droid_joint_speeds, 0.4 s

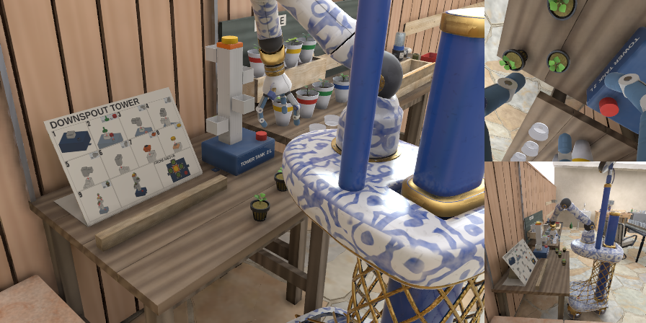R joints -40 47 -51 114 38 41 -49, 472 -45 192, -4 -18 -98, 95 28 -9, 100, tips 0 -58 147, 50 29 147, -50 28 146. Torso joints 575. Base. Camera -640 733 710, 78 -44 -45, -49 -87 0

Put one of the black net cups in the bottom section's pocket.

[0.36, 0.33, 0.51, 0.05, 0.31, -0.54, -0.22, 0.30, 0.000, 0.000, 0.000, 0.000, 0.000, 0.000, 0.000, 0.000, 0.000, 0.001, 0.000, 0.000, 0.000]
